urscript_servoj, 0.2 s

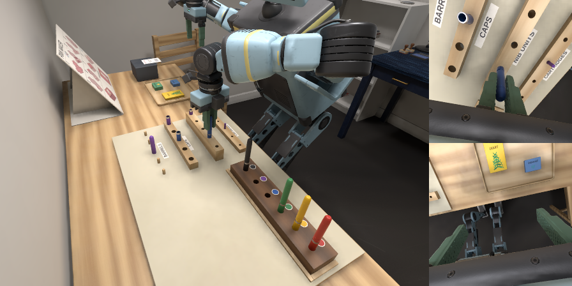R joints 150 52 -81 128 -56 103 -98, 340 -208 244, 0 0 -100, 0 -100 0, 110. L joints 153 40 -119 112 -70 74 167, 473 188 104, 0 0 -100, -97 -23 0, 13. Torso joints 344. Base. Camera 759 741 534, -38 -68 -63, -88 47 2
servoj([2.6224, 0.9110, -1.4140, 2.2415, -0.9723, 1.7908, -1.7173]) # right
rq_move(0) # right
servoj([2.6678, 0.6939, -2.0785, 1.9618, -1.2301, 1.2947, 2.9219]) # left
rq_move(224) # left
set_torso([0.344])
set_base([0.000, 0.000, 0.0000])

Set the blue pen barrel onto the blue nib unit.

servoj([2.6219, 0.9101, -1.4145, 2.2402, -0.9730, 1.7909, -1.7179]) # right
servoj([2.6353, 0.7048, -2.0465, 1.9622, -1.2517, 1.3133, 2.6116]) # left
rq_move(255) # left
